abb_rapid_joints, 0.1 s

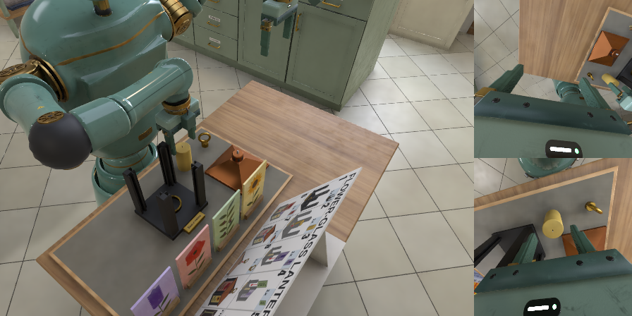R joints 119 20 -97 123 -108 97 -107, 368 -38 111, 0 0 -100, 3 100 0, 66. L joints 163 52 -128 107 164 -115 82, 446 293 284, 0 0 -100, 0 -100 0, 110. Torso joints 225. Base. Camera 837 -471 743, -37 56 -74, 82 57 2
T_ROB_R: MoveAbsJ [118.8,20.2,-97.3,123.3,-108.3,97.0,-106.7], vmax, fine, tool0;
T_ROB_R: g_MoveTo 66.0;
T_ROB_L: MoveAbsJ [163.0,52.1,-127.8,106.6,163.6,-115.4,82.2], vmax, fine, tool0;
T_ROB_L: g_MoveTo 110.0;
Set_torso [225.4];
Set_base [0.0,0.0,0.0];

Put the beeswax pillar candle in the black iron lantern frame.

T_ROB_R: MoveAbsJ [116.5,19.5,-99.6,123.7,-111.0,95.2,-104.8], vmax, fine, tool0;
Set_base [0.1,0.1,0.0];
